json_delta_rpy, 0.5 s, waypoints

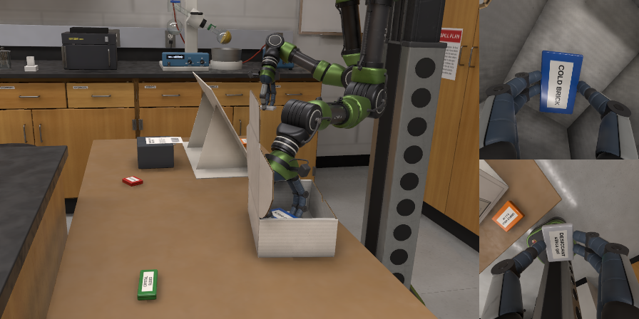R 323 -260 132, 0 0 -100, -40 -92 0, 40, tips 0 -29 145, 12 28 146, -12 28 146. L 360 562 22, -9 15 -98, 85 52 0, 53, tips 0 35 146, 12 -34 147, -12 -35 146. Base. Camera 519 1568 464, -5 -96 -29, -100 4 3

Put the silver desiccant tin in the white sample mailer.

{"right": {"position": {"x": 0.0, "y": 0.0, "z": 0.1}, "grip": 0.20, "thumb": {"thumb_x": 0.0, "thumb_y": 14.2, "thumb_z": -3.4}, "index": {"index_x": 0.0, "index_y": -11.9, "index_z": -3.0}, "middle": {"middle_x": 0.0, "middle_y": -12.2, "middle_z": -3.0}}, "left": {"position": {"x": 0.2, "y": 0.3, "z": -2.1}, "rotation": {"roll": 0.1, "pitch": -0.1, "yaw": 0.0}, "grip": 0.43, "thumb": {"thumb_x": 0.0, "thumb_y": 1.7, "thumb_z": 0.0}, "index": {"index_x": 0.0, "index_y": -1.5, "index_z": -0.1}, "middle": {"middle_x": 0.0, "middle_y": -1.6, "middle_z": -0.4}}, "base": {"forward": 0.0, "left": -0.2, "turn_left": 0.0}}
